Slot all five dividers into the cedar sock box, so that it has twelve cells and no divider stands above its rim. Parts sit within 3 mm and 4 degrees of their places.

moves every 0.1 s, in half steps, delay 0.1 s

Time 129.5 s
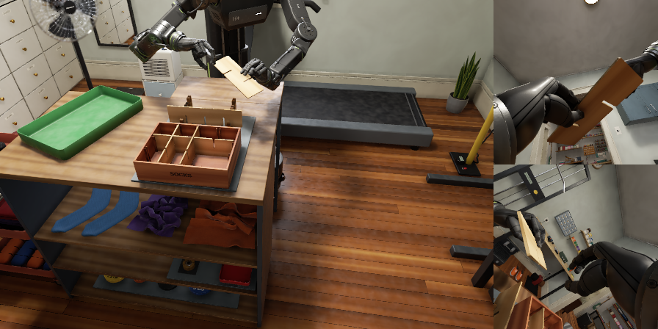C540 R462625522548570447573434479020t512523604i520555605m506556605r491534555l482533550e389642606 L493637532438499422479597516000t512467604i519457605m505457605r492465547l482465543e557641628

R465510457514534471500
R465510457514532473500
R469510462514530475500
R472508466512526477500
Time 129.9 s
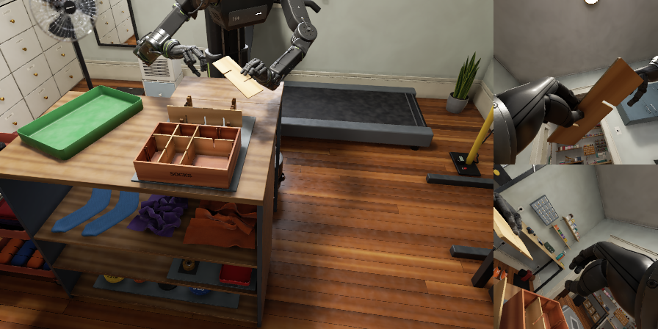C540 R456627514549567443555426461020t512523604i520555605m506556605r491534555l482533550e392646607 L493637532438499422479597516000t512467604i519457605m505457605r492465547l482465543e557641628

R480506474507522481500
R485502483505516486500
R493500491
hold
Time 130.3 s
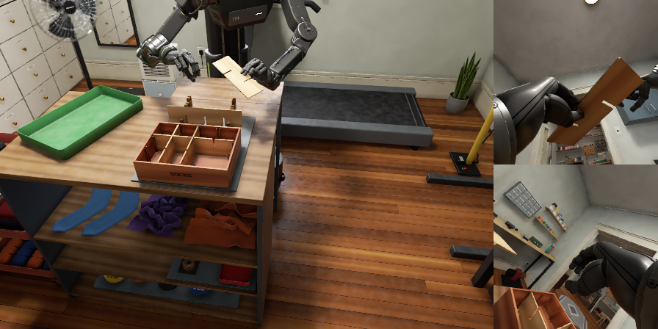C540 R453628510549564441542423451020t512523604i520555605m506556605r491534555l482533550e394649608 L493638532438499422479597516000t512467604i519457605m505457605r492465547l482465543e557641628

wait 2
R500498504
hold
L502498502
L507500492502500496500
L514504479509502487500e504486494
